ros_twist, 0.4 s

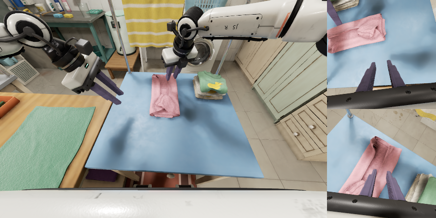R 614 -40 893, 35 14 -93, 38 -92 0, 30. L 451 182 912, 12 -38 -92, -99 2 -14, 35. Base. Head 0 52. Camera 145 0 1228, 61 0 -79, 0 -100 0

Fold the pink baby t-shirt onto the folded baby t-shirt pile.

right_twist: {linear: {x: -0.097, y: -0.018, z: 0.003}, angular: {x: -0.06, y: 0.00, z: 0.54}}
right_gripper: {position: 0.030}
left_twist: {linear: {x: -0.001, y: -0.011, z: -0.004}, angular: {x: 0.01, y: 0.00, z: 0.00}}
left_gripper: {position: 0.035}
cmd_vel: {linear: {x: 0.000, y: 0.000}, angular: {z: 0.000}}
head: {pan: 0.00, tilt: 0.00}
